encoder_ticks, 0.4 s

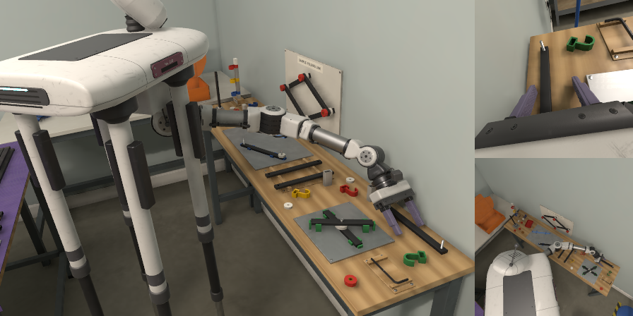R joints 57 82 92 56 71 39 32, 181 -783 17, -51 -55 -66, -74 68 1, 69. Torso joints 559. Base. Camera -767 -731 723, 80 38 -47, 39 -92 -9
2698,2981,3100,2680,2857,2491,2409,69,559,0,0,2048

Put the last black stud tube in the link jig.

2697,2982,3100,2680,2857,2491,2409,29,559,0,0,2048
